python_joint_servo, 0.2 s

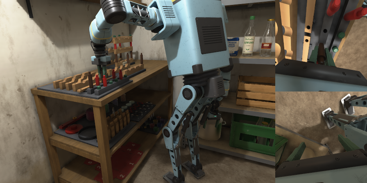R joints -5 15 -39 38 -157 5 -144, -26 -262 396, 6 14 -99, 30 94 15, 110. L joints 79 113 -89 124 85 -64 -49, 217 539 926, 0 0 -100, -88 -48 0, 21. Torso joints 481. Base. Camera -788 950 1172, 79 -52 -32, -56 -83 -4
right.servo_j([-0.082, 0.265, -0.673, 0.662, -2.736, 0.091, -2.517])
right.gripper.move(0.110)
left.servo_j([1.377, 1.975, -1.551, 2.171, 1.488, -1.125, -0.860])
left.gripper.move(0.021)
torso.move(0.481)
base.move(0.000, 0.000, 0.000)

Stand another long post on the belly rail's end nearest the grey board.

left.servo_j([1.377, 1.974, -1.552, 2.170, 1.487, -1.124, -0.860])
left.gripper.move(0.001)
